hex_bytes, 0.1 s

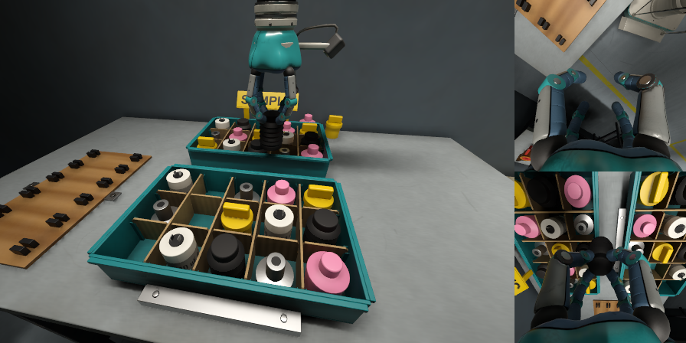R 28 125 346, 1 100 3, -82 3 -58, 28, tips 0 -21 122, 21 0 123, 0 21 123, -21 0 123. L -459 84 60, 0 100 1, 99 0 -12, 56, tips 0 35 123, 35 0 123, 0 -34 123, -35 0 123. Base. Head -23 37. Camera 282, 0 60 80, 100 0 0

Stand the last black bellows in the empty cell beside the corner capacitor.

7FD95F804800800800E488008008008008008008008008008008008008008008008008008008EB800800800800800800800800800800800800800800800800800
